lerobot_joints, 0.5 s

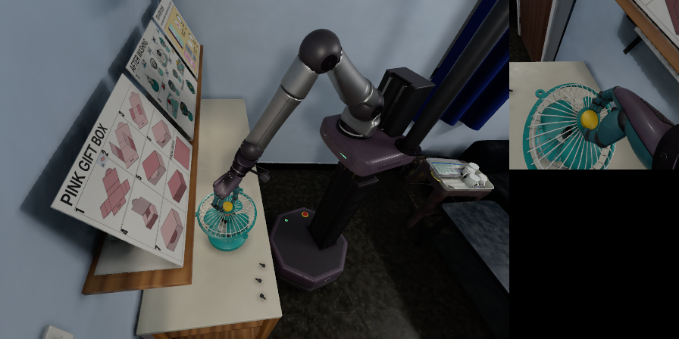R joints -7 53 -11 105 -52 -24 40, 580 42 213, 1 1 -100, 94 33 2, 38, tips 15 20 124, 24 74 125, 6 74 125, -10 40 66, -22 39 60. Torso joints 895. Base. Camera 730 540 957, -30 -62 -73, -93 37 8
{"j1.pos": -7.4, "j2.pos": 53.4, "j3.pos": -11.2, "j4.pos": 104.7, "j5.pos": -51.6, "j6.pos": -24.2, "j7.pos": 40.1, "grip.pos": 40, "thumb_x.pos": 15.1, "thumb_y.pos": 20.2, "thumb_z.pos": 124.1, "index_x.pos": 23.6, "index_y.pos": 73.5, "index_z.pos": 125.1, "middle_x.pos": 6.1, "middle_y.pos": 73.5, "middle_z.pos": 125.1, "ring_x.pos": -9.9, "ring_y.pos": 40.0, "ring_z.pos": 66.4, "little_x.pos": -21.5, "little_y.pos": 38.9, "little_z.pos": 59.9, "t1.pos": 895.1, "forward.pos": 0.0, "left.pos": 0.0, "turn_left.pos": 0.0}

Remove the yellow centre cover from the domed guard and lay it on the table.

{"j1.pos": -7.7, "j2.pos": 54.3, "j3.pos": -11.5, "j4.pos": 104.3, "j5.pos": -50.7, "j6.pos": -24.6, "j7.pos": 39.6, "grip.pos": 22, "thumb_x.pos": 15.5, "thumb_y.pos": 28.5, "thumb_z.pos": 123.0, "index_x.pos": 23.6, "index_y.pos": 69.2, "index_z.pos": 124.7, "middle_x.pos": 6.0, "middle_y.pos": 68.9, "middle_z.pos": 124.5, "ring_x.pos": -9.9, "ring_y.pos": 40.0, "ring_z.pos": 64.4, "little_x.pos": -21.0, "little_y.pos": 38.9, "little_z.pos": 57.9, "t1.pos": 895.0, "forward.pos": -0.1, "left.pos": 0.2, "turn_left.pos": 0.0}
